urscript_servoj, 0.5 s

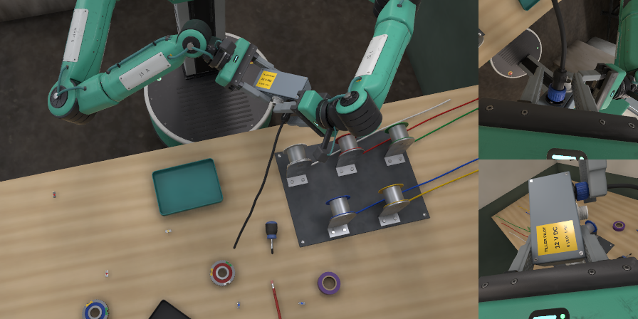R joints 70 28 -56 125 47 -64 -138, 550 52 419, 58 73 -36, 77 -63 -5, 60. L joints 103 22 -87 61 -40 102 11, 638 62 438, -47 -50 -73, -44 -59 68, 41. Torso joints 665. Base. Camera 1112 -187 1519, -34 10 -93, 25 97 2
servoj([1.2249, 0.4857, -0.9755, 2.1867, 0.8139, -1.1123, -2.4169]) # right
rq_move(116) # right
servoj([1.7922, 0.3829, -1.5116, 1.0582, -0.6901, 1.7722, 0.1917]) # left
rq_move(160) # left
set_torso([0.665])
set_base([0.000, 0.000, 0.0000])

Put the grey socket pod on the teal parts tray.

servoj([1.2241, 0.4860, -0.9751, 2.1866, 0.8114, -1.1101, -2.4178]) # right
rq_move(140) # right
servoj([2.0761, 0.2830, -1.7648, 1.3233, -1.1886, 1.7286, 0.3102]) # left
set_base([0.000, 0.000, 0.0001])
